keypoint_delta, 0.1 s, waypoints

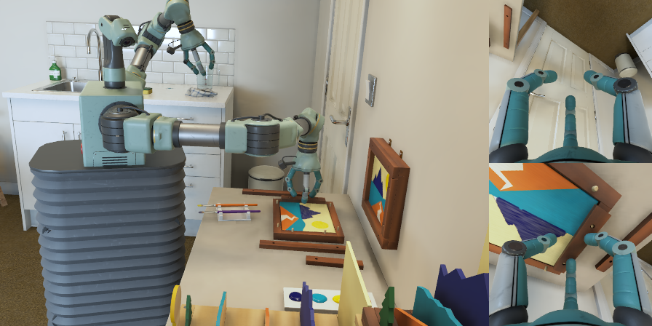R 210 543 1345, 0 100 1, 5 -1 100, 49, tips 0 -32 146, 28 16 146, -27 17 147. L -146 200 1705, 37 91 17, -84 24 49, 47, tips 0 32 147, 27 -16 146, -27 -16 146. Base. Camera 593, 1 31 95, 100 -4 0

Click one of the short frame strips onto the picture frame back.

R499522500500499497500500497t500499500i499499501m500499500 L501500502504500495496502500t500501499i500500500m500500500 B500500500
